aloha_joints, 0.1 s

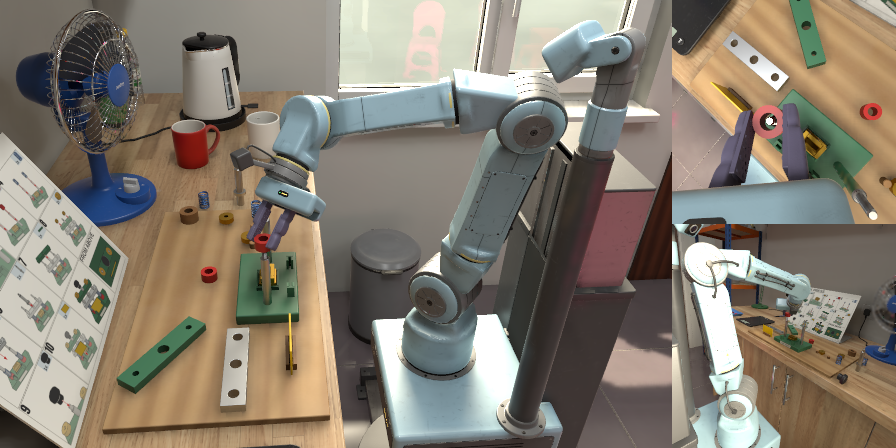R joints 42 -19 35 118 37 71 81, 409 135 157, 46 56 -69, 77 -64 0, 26. Torso joints 327. Base. Camera 358 889 664, -8 -84 -54, -100 8 1
[0.727, -0.323, 0.603, 2.062, 0.653, 1.245, 1.420, 0.37, 0.327, 0.000, 0.000, 0.000]

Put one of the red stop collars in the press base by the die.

[0.720, -0.306, 0.622, 2.144, 0.725, 1.156, 1.372, 0.24, 0.327, 0.000, 0.000, 0.000]
